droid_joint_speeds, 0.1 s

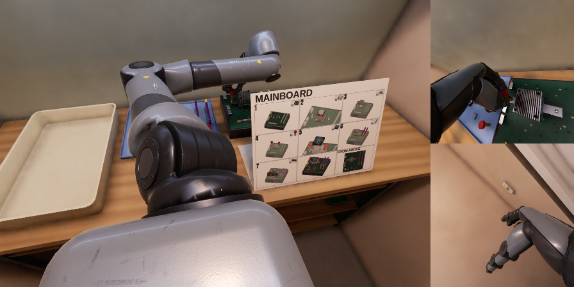R joints -3 30 35 138 -134 53 -93, 513 -296 405, 79 61 -4, 61 -79 8, 96, tips 17 -13 122, 29 106 123, 6 107 125, -18 107 121. L joints -38 74 31 102 48 -106 120, 261 714 130, 1 0 -100, 65 -76 1, 17, tips 17 -31 124, 25 -64 124, 6 -64 125, -14 -43 56. Torso joints 647. Head 79 49. Camera 65 77 578, 13 64 -75, 98 -19 0

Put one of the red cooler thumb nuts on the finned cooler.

[0.01, 0.00, -0.01, 0.01, -0.02, 0.01, 0.01, 0.00, 0.000, 0.000, 0.000, 0.000, 0.000, 0.000, 0.000, 0.000, 0.000, 0.000, 0.000, 0.000, 0.01, 0.00, -0.03, -0.03, -0.01, 0.03, -0.01, 0.99, 0.000, 0.000, 0.000, 0.000, 0.000, 0.000, 0.000, 0.000, 0.000, 0.000, 0.000, 0.000, 0.000, 0.00, 0.00]
